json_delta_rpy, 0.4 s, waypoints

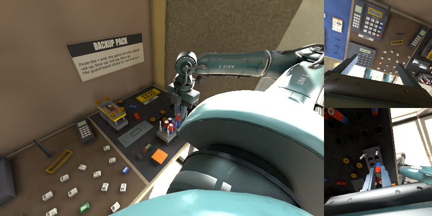R 254 -414 94, 1 0 -100, -99 10 -1, 17. L 467 105 283, 0 0 -100, 0 -100 0, 110. Base. Head -53 39. Camera 81 -68 439, 47 -62 -63, -80 -61 0

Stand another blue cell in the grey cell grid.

{"right": {"position": {"x": 0.4, "y": 0.3, "z": -20.5}, "rotation": {"roll": -0.3, "pitch": 0.4, "yaw": 0.5}, "grip": 0.08}, "left": {"position": {"x": -0.5, "y": -0.2, "z": 0.3}}, "base": {"forward": -0.2, "left": 0.0, "turn_left": 0.0}}
